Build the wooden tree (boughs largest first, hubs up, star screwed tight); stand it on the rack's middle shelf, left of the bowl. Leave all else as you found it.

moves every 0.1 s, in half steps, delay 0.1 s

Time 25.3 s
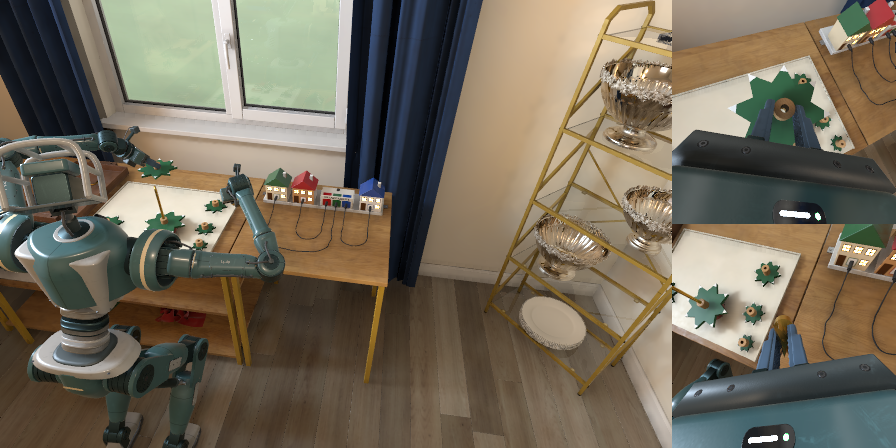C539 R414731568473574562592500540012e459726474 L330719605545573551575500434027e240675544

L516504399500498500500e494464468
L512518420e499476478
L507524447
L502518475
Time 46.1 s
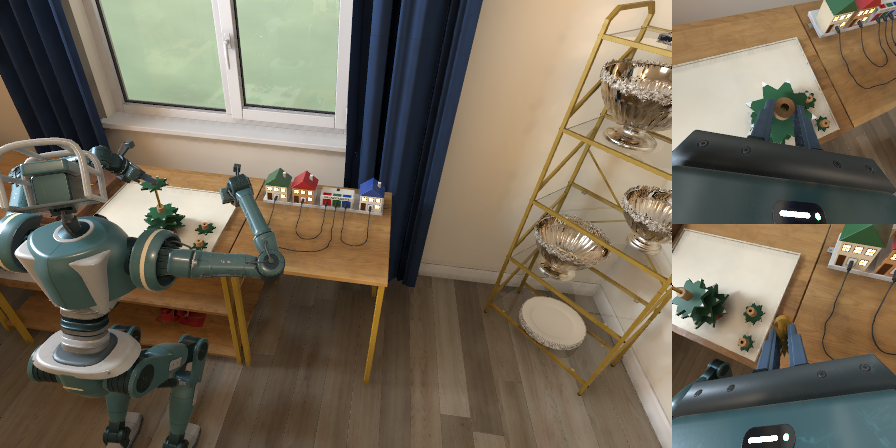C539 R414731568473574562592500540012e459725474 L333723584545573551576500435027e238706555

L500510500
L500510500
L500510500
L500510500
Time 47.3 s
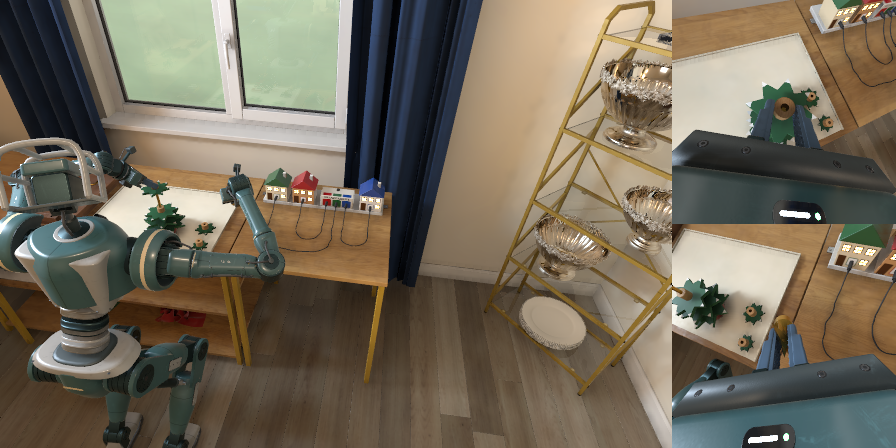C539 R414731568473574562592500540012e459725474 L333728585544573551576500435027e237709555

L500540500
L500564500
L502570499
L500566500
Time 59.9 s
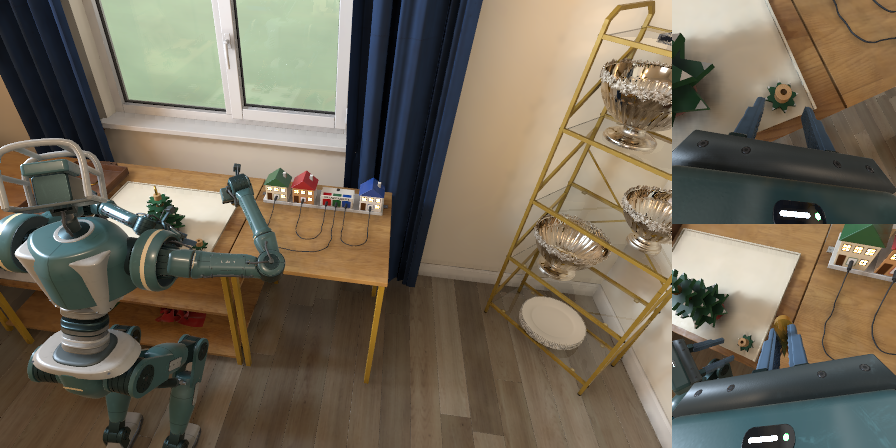C539 R414731568474574562592500540012e459726475 L368772555544573552576500435050e277733560

L519530527e505508498
L520530524e507510497
L518528520
L514524516
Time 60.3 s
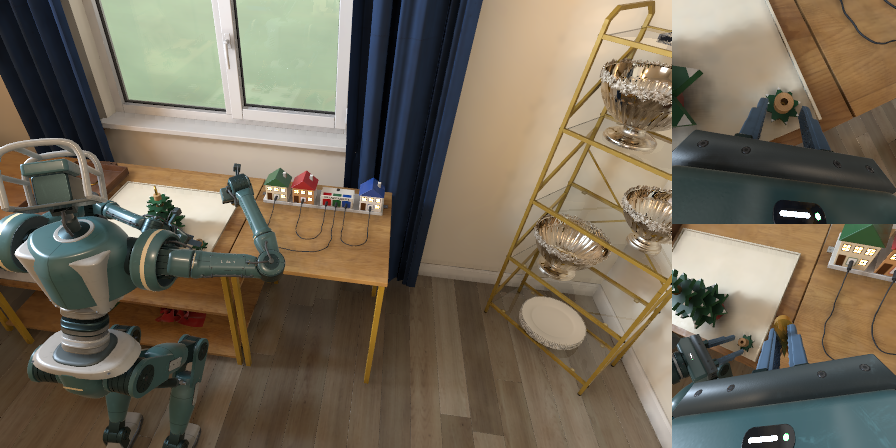C539 R414731568474574562592500540012e459726475 L372778560544573552576500435044e278735559

L507514510
hold
hold
L500498500499500498474
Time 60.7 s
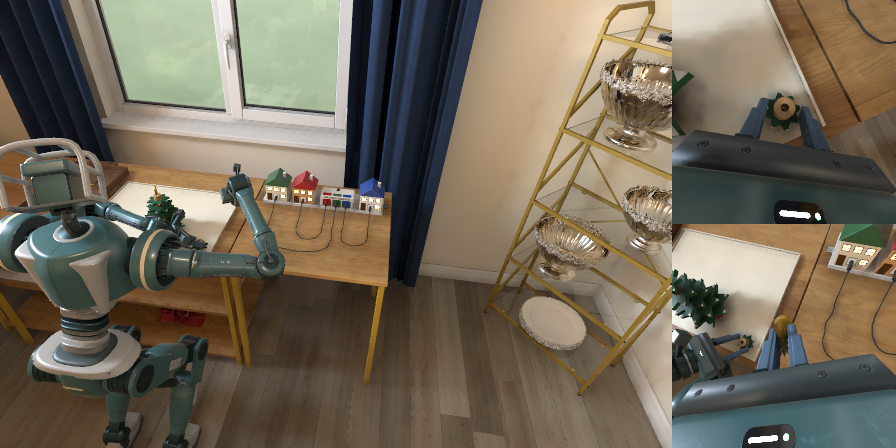C539 R414731568474574562592500540012e459726475 L373780562544573552576500435044e279736559

hold
hold
hold
hold
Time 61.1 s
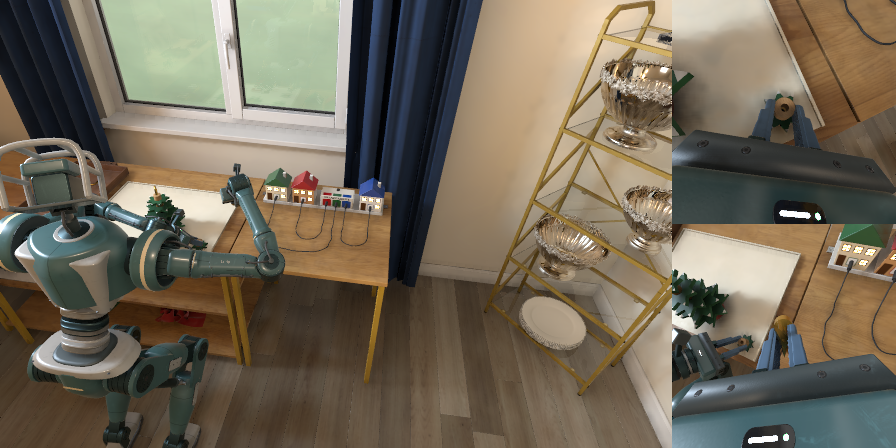C539 R414731568474574562592500540012e459726475 L373780562545573551576499435025e279736559

hold
L500498500
L496480502501500502490
L493456503
L483432510
L474416516e471452513
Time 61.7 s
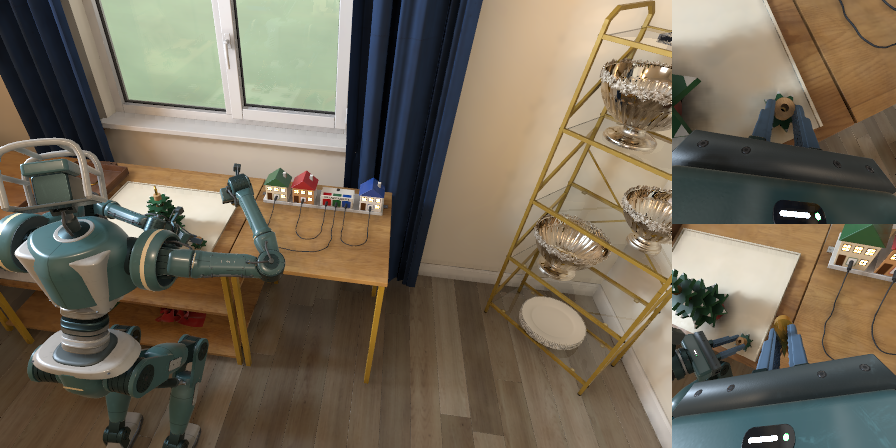C539 R414731568474574562592500540012e459726475 L373776562544573552576500435025e279734559

L467406519e468442512
L465404520e465444509
L463406521e463448506
L462406522e464448503
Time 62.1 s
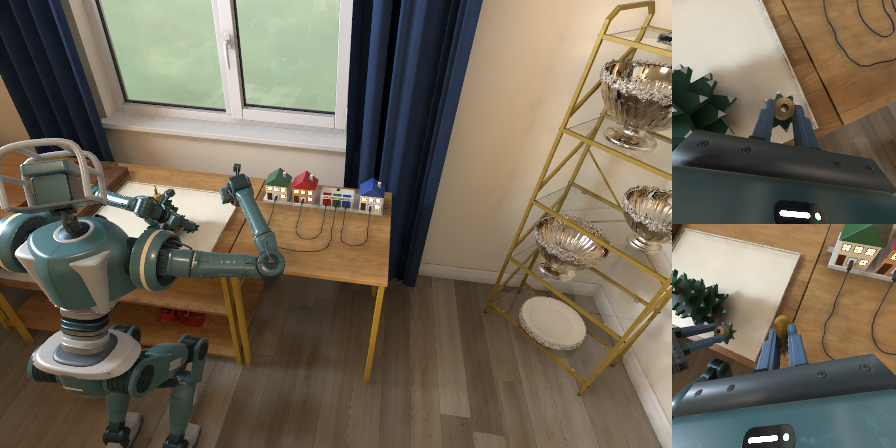C539 R414731568473574562592500540012e459726475 L366757565544573552576500435025e272723562

L462410522e462452499
L462408524
L461410524
L456412529
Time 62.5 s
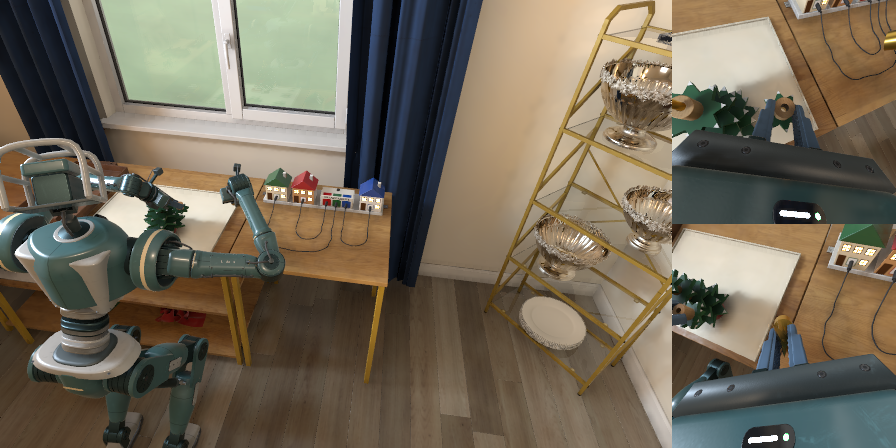C539 R414731568473574562592500540012e459726475 L358738570545573552576500435025e264713562

L445424534
L432438539
L423464543
L421486544
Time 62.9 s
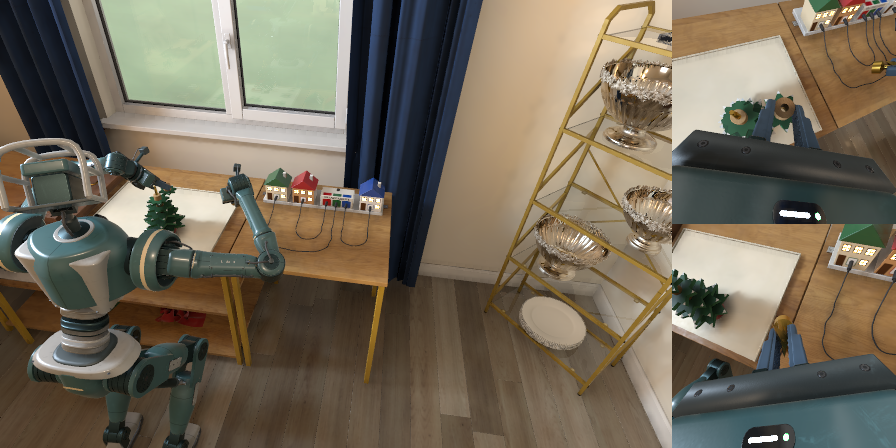C539 R414731568473574562592500540012e459726475 L347722577545573552576500435025e254707560

L437506535e436512480
L456514524
L480512509
hold
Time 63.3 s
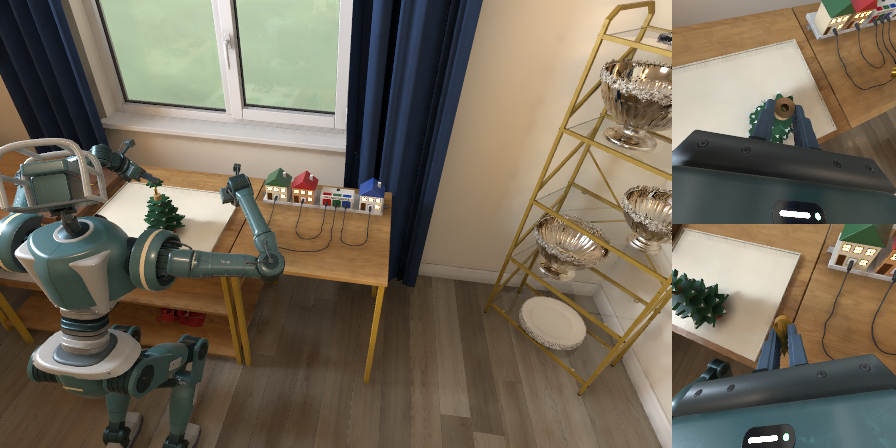C539 R414731568474574562592500540012e459726475 L334721584545573552576500435025e240709556

hold
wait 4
L500502500
L499506503
L499510503
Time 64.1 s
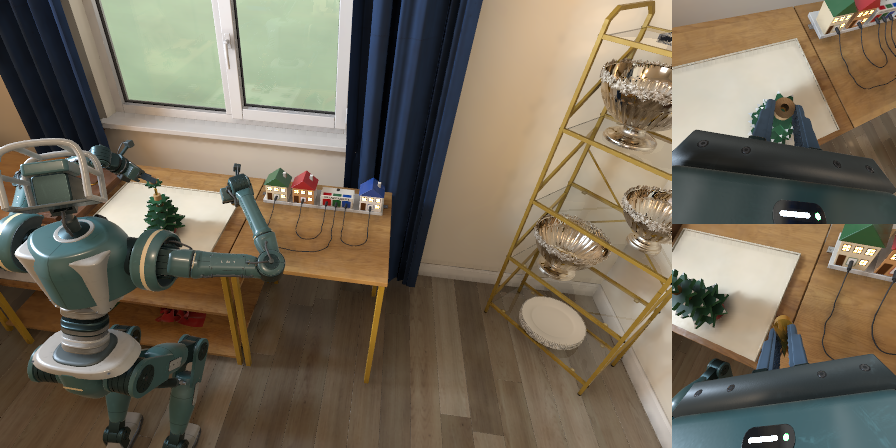C539 R414731568474574562592500540012e459726475 L333722584544573552576500435025e240710556

L498512501
L500512500
L500512500
L500512500
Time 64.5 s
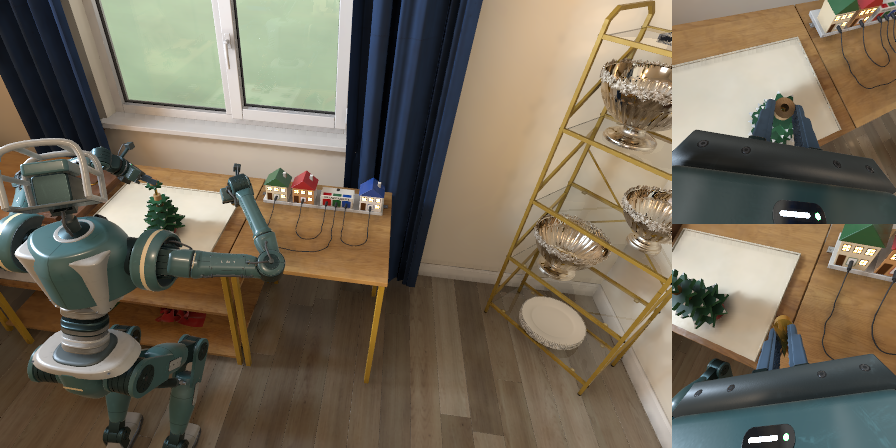C539 R414731568474574562592500540012e459726475 L332724585544573552576500435025e239711556

L500512500
L500512500
L500510500
L499508498
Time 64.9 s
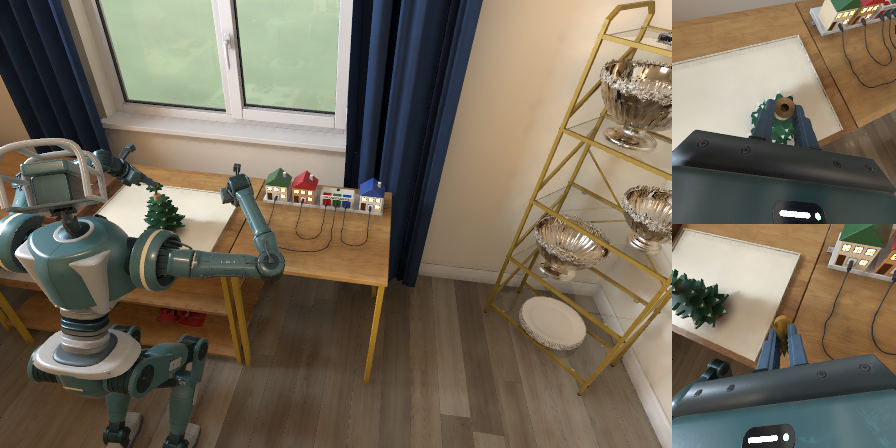C539 R414731568474574562592500540012e459726475 L333727585544573552576500435025e239713556

L500506500
hold
hold
hold
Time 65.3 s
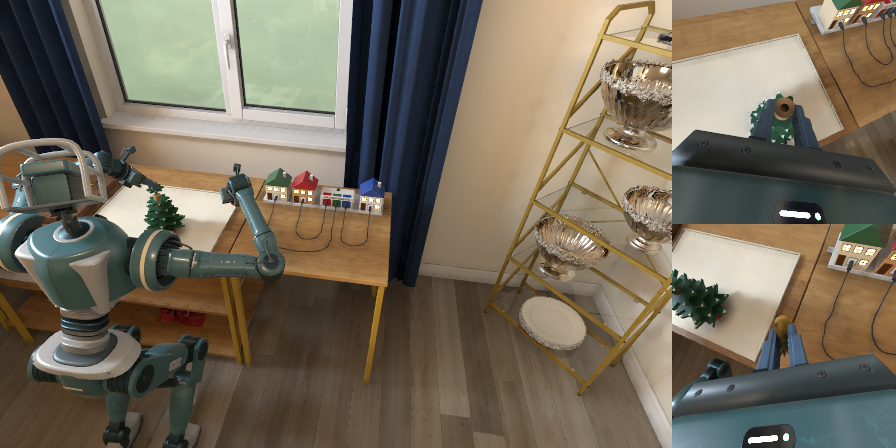C539 R414731568474574562592500540012e459726475 L333728585544573552576500435025e238713556

R480494505497498499500 L500512500
R457488511495498498500 L500526500
R429484517489498494500 L501530502
R410480519481498491500 L500524500499502498516
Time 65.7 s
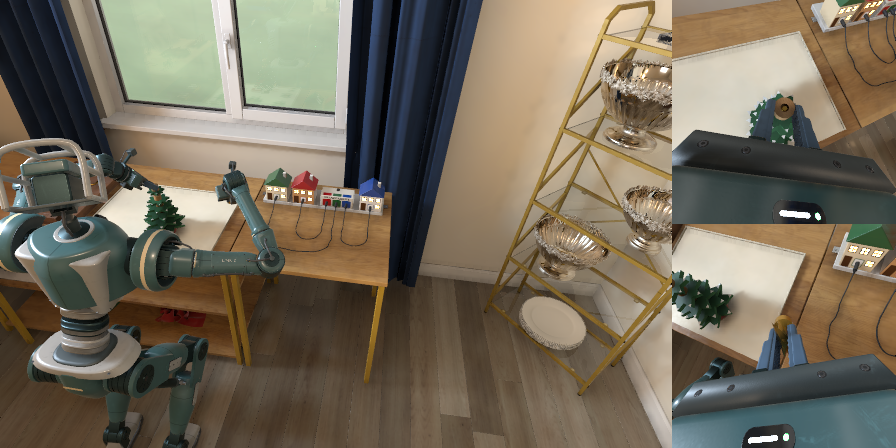C539 R408730569474576559591500540012e457728481 L333731585544573552576500435025e238715556

R400476521475498489500 L500514500
R400476521475496487500e440454626 L497504499500500500540
R402476520476496487500e444424600 L491484489500500500540
R402474520476496487500e439408584 L481470478501502497536e492490497
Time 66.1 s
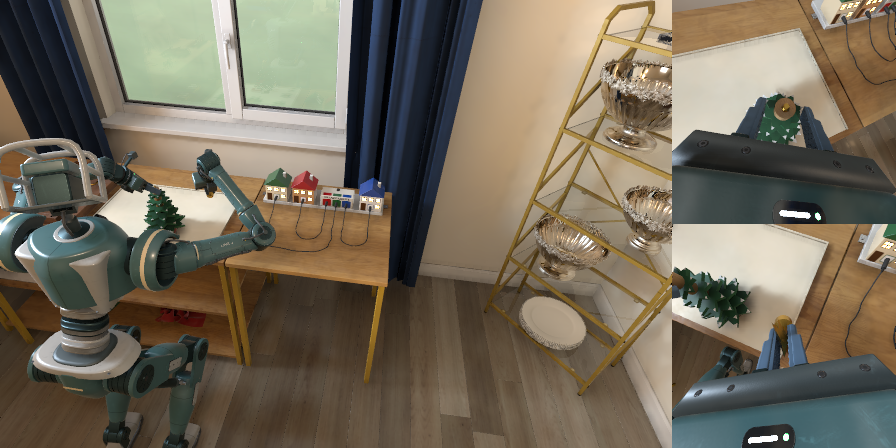C539 R387725574479587544590500543012e446726510 L333733585545573552575500434053e237717555

R401474518475496489500e431404575 L476474480504512489500e457500478
R401476518475496489500e423404563 L479488488507522481500
R402476520477496488500e413402555 L483498497510526478500
R400476521476496487500e401406547 L487506501511528475500
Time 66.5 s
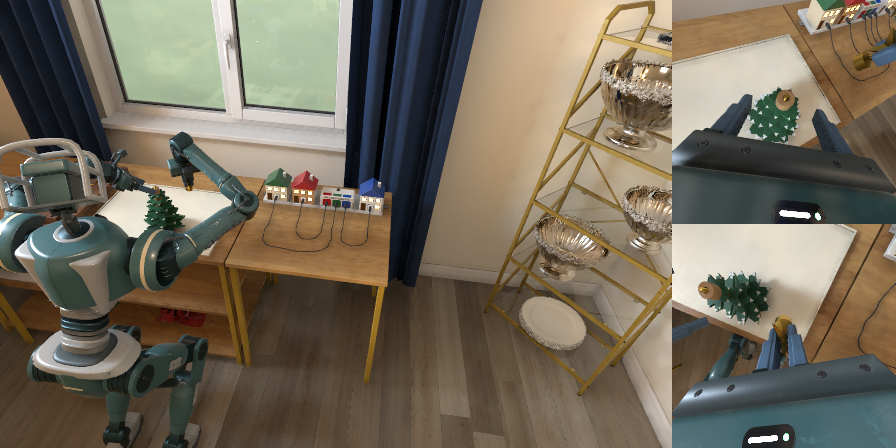C539 R366720578486595527589500545012e432707526 L328729581556567549568496427085e229717551

R402476520477498488500e389418541 L490510507513528475500
R402476520477498488500e378432535 L491512504513528475500
R402478520477496488500e367442527 L490512502511528475500
R406482520479496488500e361454517 L490512502511528475500
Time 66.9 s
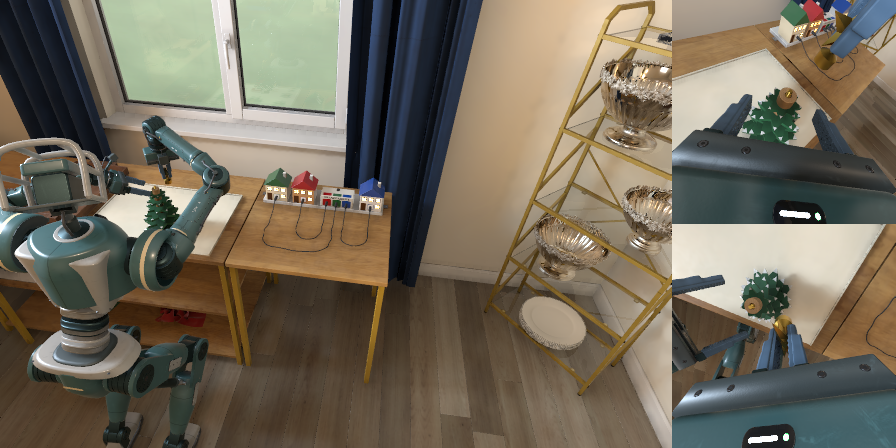C539 R346716582495599509588500547012e409689535 L326731582575551541551493414085e218725542

R424488517486498493500e386474510 L489512505511528475500
R446496511494500496500 L489512505511530475500
R473500508 L488510503513528475500
R491500504 L488510503513528476500
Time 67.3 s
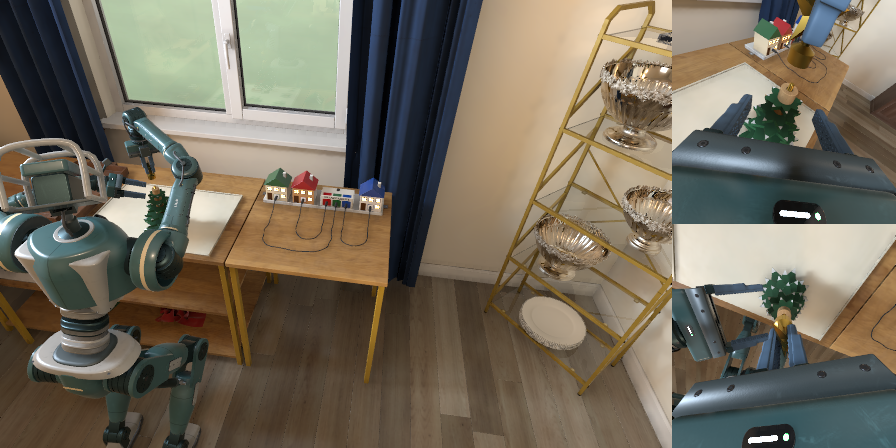C539 R331714585500600500587500549012e386683538 L324734583590534527531492405085e211731534

L487510501513528476500
L487510501513528475500
L487508501512526477500
L489506500511522480500
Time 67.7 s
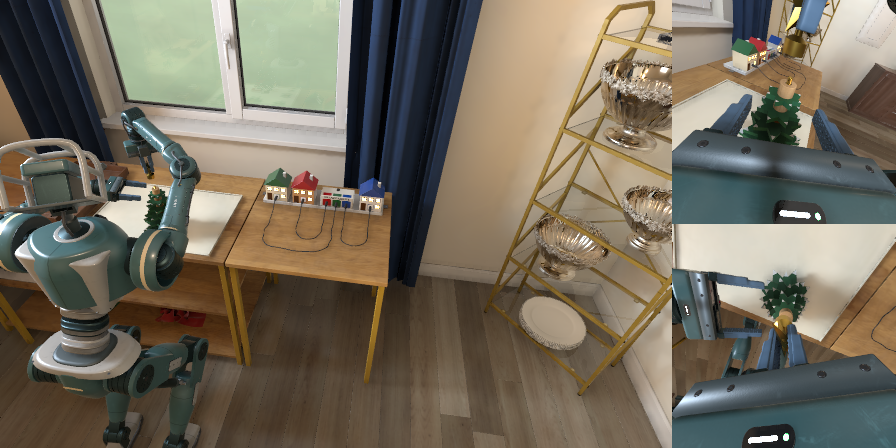C539 R331714585500600500587500548012e385683538 L321736583598516511512497401085e212742530

L493504499508514488500
L497502499502506495500
hold
L502500499
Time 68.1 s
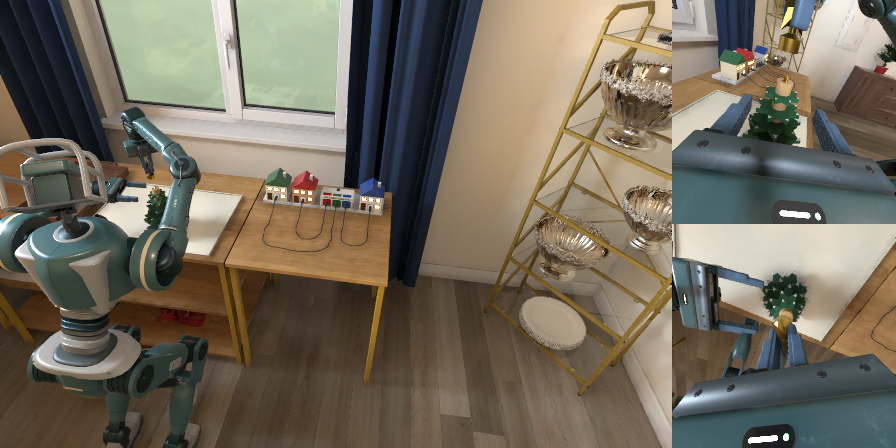C539 R331714585500600500587500548012e385683538 L319737583600508503503500400085e215749529

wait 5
R502500499
hold
R502500499
hold
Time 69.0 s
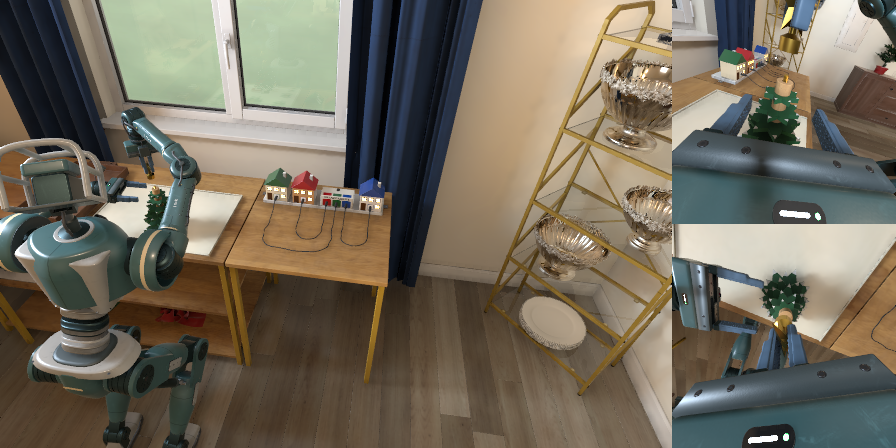C539 R331714585500600500587500548012e385683538 L319737583600509503503500400085e215749529

hold
R505510496
R509520491
R509524491
R506524493
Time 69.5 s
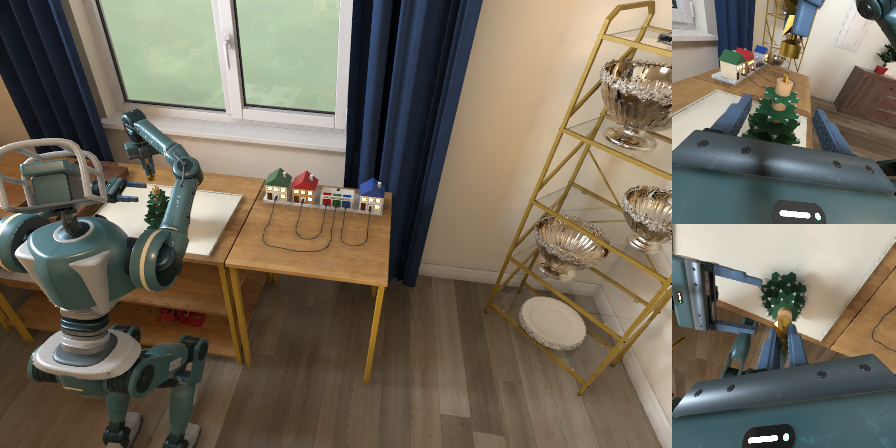C539 R332716584500600500587500548012e387684538 L319737583600509503503500400085e215749529

R503522497
R502518499
R500510500
hold
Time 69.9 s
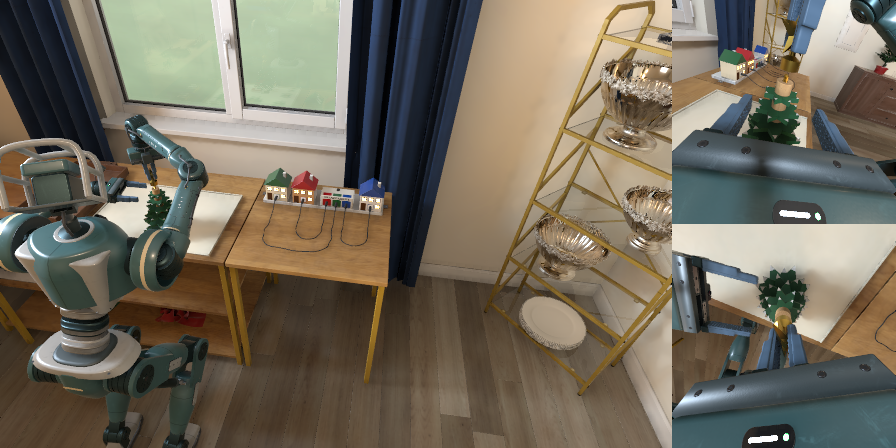C539 R333720583500600500588500548012e390686539 L319737583600509503503500400085e215749529

hold
R500500500
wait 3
R500504500
R500506500
R500508500
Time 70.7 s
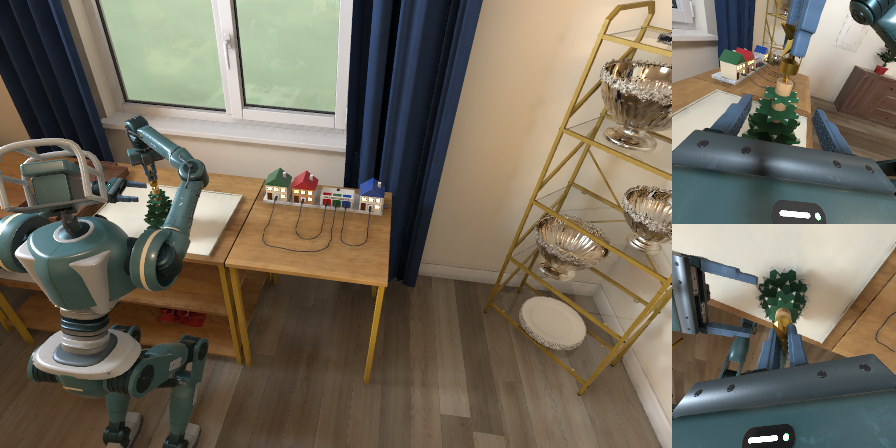C539 R333721583500600500588500548012e391687539 L319737583600509503503500400085e215749529

R500508500
R500508500
R500508500
R498506501
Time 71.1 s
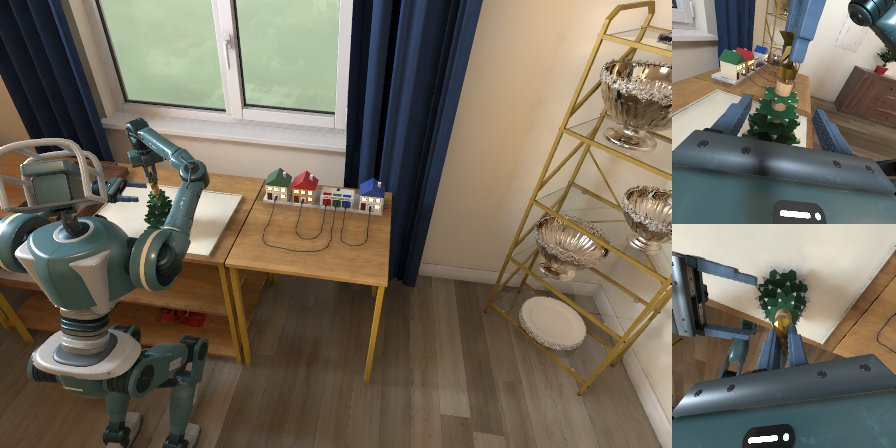C539 R333723583500600500588500548012e391688539 L319737583600509503503500400085e215749529

R498508501
R500500500
hold
hold
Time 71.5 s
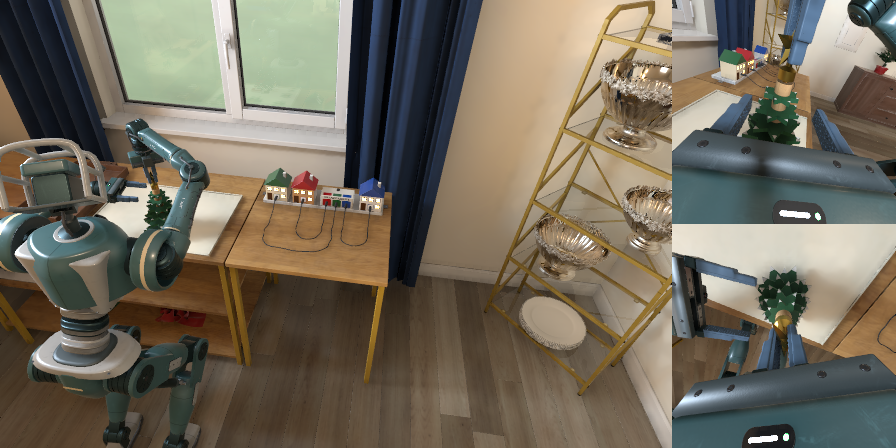C539 R333724583500600500588500548012e391688540 L319737583600509503503500400085e215749529

hold
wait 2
R500500500500528500500 L519504503
R500502500500558500500 L537508503500500500491
R502502499500588500500 L548510505
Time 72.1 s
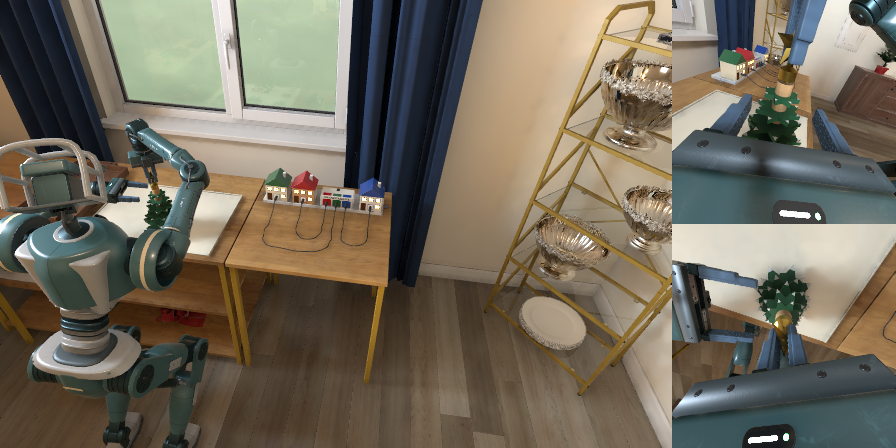C539 R333724583500600500593500537012e391688540 L322737584600508503503500400085e216750530

R503502501500606500500 L546510504
R503502501500614500500 L543508503
R502502499502616499500 L538504502
R502502499502618499500 L536502501
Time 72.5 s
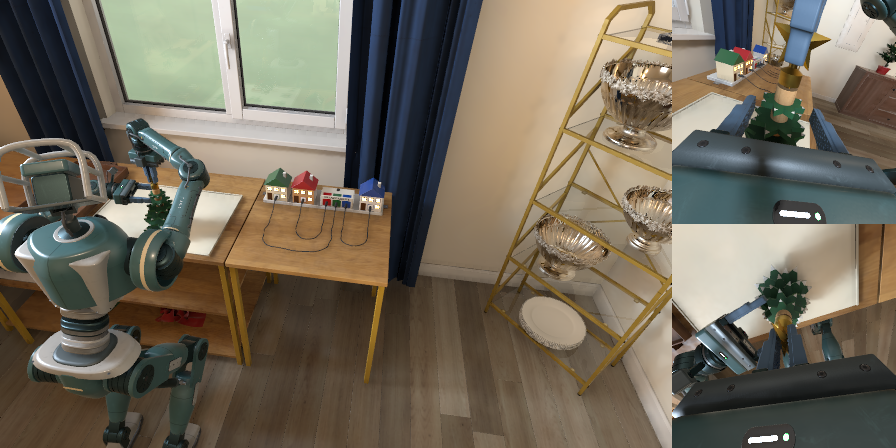C539 R333724583500600499593500464012e391686539 L331739584600508503503500400076e222752534

R502502499500616500500e500482491 L529502502
R500502500500616500500 L520502500
R497502499502616499500 L506500499500500500470
R497502499502614499500 L500500500
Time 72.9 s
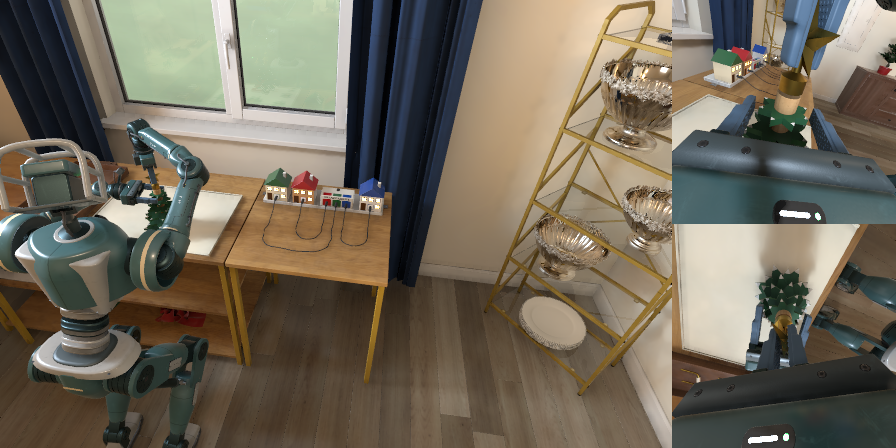C539 R333724583500600499536499407012e391683537 L336739584600508503503500400076e226753537

R499502498500616500500
R500502500500616500500
R499502498500618500500e498480490 L500502500
R497502499500616500500 L500504500
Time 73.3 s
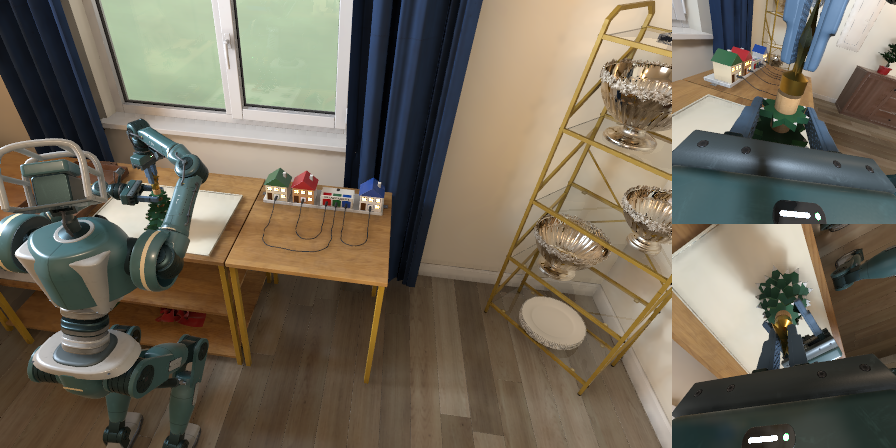C539 R333724583500600499455499411012e391680536 L336740584600508503503500400058e226753537

R497502499500616500500
R497502499500614500500
R497502499500616500500 L500506500
R497502499500616500500e490476487
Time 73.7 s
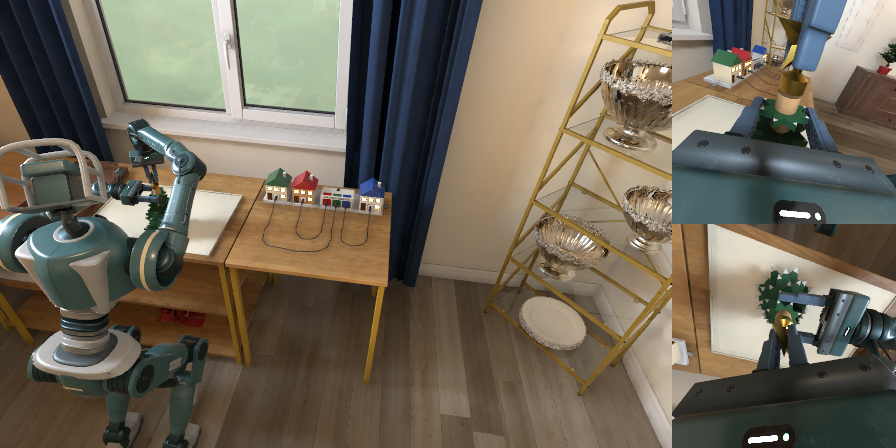C539 R333724583499600500404499473012e390676534 L336740584600508503503500400058e226753537

R497502499499616498500
R497502499499616498500
R497502499500616500500
R497502499500618500500
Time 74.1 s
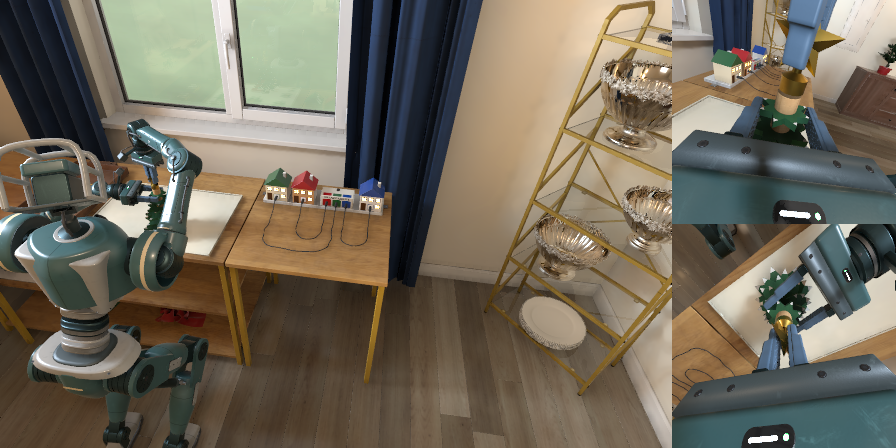C539 R333724583499600500415499553012e388672532 L336739584600508503503500400058e226753537

R497502499500616500500
R496500500499614498500
R496500500499612498500e475478483
R496500500500602500500
